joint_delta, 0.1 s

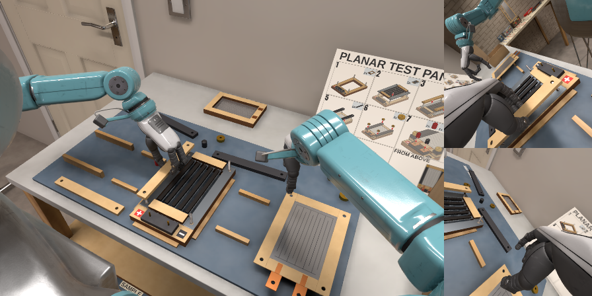R joints 100 57 -90 110 68 -59 39, 550 -225 112, 0 0 -100, 94 34 0, 36, tips 15 8 124, 21 85 125, 6 34 78. L joints 84 35 -78 96 99 -63 -37, 480 58 67, 1 -1 -100, 5 100 -1, 20, tips 16 -30 124, 21 -65 125, 4 -64 126. Torso joints 268. Base. Camera 64 -313 614, 66 35 -67, 47 -88 0

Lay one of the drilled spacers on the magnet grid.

R500500500500500500500501t500500500i500500500m500500500 L493500498498496505496485t501484495i500509497m500506497
